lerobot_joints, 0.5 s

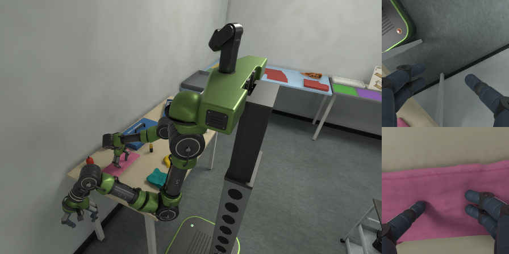R joints -27 46 32 -35 -98 -61, 637 -3 18, 0 0 -100, 0 100 0, 55, tips 0 -37 145, 12 35 146, -12 36 146. L joints 33 5 129 -14 -95 -164, 410 468 192, 0 0 -100, 58 82 0, 55, tips 0 37 146, 12 -36 147, -12 -35 147. Torso joints 638. Base. Camera -159 750 1014, 33 -76 -56, -90 -43 6
{"right_j1.pos": -27.3, "right_j2.pos": 46.1, "right_j3.pos": 32.5, "right_j4.pos": -35.0, "right_j5.pos": -97.7, "right_j6.pos": -61.2, "right_grip.pos": 44, "right_thumb_x.pos": 0.0, "right_thumb_y.pos": -36.7, "right_thumb_z.pos": 145.2, "right_index_x.pos": 11.5, "right_index_y.pos": 35.3, "right_index_z.pos": 146.1, "right_middle_x.pos": -11.5, "right_middle_y.pos": 35.5, "right_middle_z.pos": 146.4, "left_j1.pos": 33.3, "left_j2.pos": 4.6, "left_j3.pos": 128.5, "left_j4.pos": -13.6, "left_j5.pos": -95.0, "left_j6.pos": -164.3, "left_grip.pos": 44, "left_thumb_x.pos": 0.0, "left_thumb_y.pos": 37.0, "left_thumb_z.pos": 145.5, "left_index_x.pos": 11.5, "left_index_y.pos": -35.6, "left_index_z.pos": 146.9, "left_middle_x.pos": -11.5, "left_middle_y.pos": -35.2, "left_middle_z.pos": 146.6, "t1.pos": 638.4, "forward.pos": 0.0, "left.pos": 0.0, "turn_left.pos": 0.0}

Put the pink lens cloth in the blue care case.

{"right_j1.pos": -27.3, "right_j2.pos": 46.5, "right_j3.pos": 31.4, "right_j4.pos": -34.9, "right_j5.pos": -97.2, "right_j6.pos": -60.8, "right_grip.pos": 36, "right_thumb_x.pos": 0.0, "right_thumb_y.pos": -31.8, "right_thumb_z.pos": 145.9, "right_index_x.pos": 11.5, "right_index_y.pos": 30.0, "right_index_z.pos": 146.9, "right_middle_x.pos": -11.5, "right_middle_y.pos": 30.4, "right_middle_z.pos": 146.4, "left_j1.pos": 33.2, "left_j2.pos": 4.7, "left_j3.pos": 128.5, "left_j4.pos": -13.7, "left_j5.pos": -95.1, "left_j6.pos": -164.3, "left_grip.pos": 44, "left_thumb_x.pos": 0.0, "left_thumb_y.pos": 37.8, "left_thumb_z.pos": 145.2, "left_index_x.pos": 11.5, "left_index_y.pos": -35.5, "left_index_z.pos": 146.9, "left_middle_x.pos": -11.5, "left_middle_y.pos": -35.5, "left_middle_z.pos": 146.7, "t1.pos": 638.1, "forward.pos": 0.1, "left.pos": -0.1, "turn_left.pos": 0.0}
